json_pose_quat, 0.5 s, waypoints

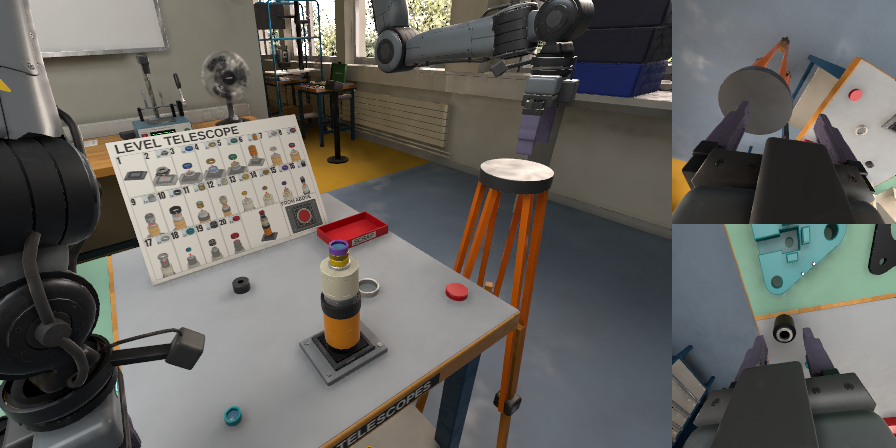R 377 -586 912, 0 0 -100, -97 24 0, 52. L 488 183 1078, 0 0 -100, 0 -100 0, 94. Base. Camera 654 -563 1272, -61 63 -48, 74 68 -4
{"right": {"position": [0.377, -0.586, 0.912], "rotation": [0.001, 0.616, -0.788, 0.000], "gripper": 0.052}, "left": {"position": [0.488, 0.183, 1.078], "rotation": [0.000, 1.000, 0.000, 0.000], "gripper": 0.094}, "base": [0.000, 0.000, 0.000]}

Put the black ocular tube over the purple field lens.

{"right": {"position": [0.377, -0.585, 0.868]}, "left": {"position": [0.487, 0.184, 1.078]}}
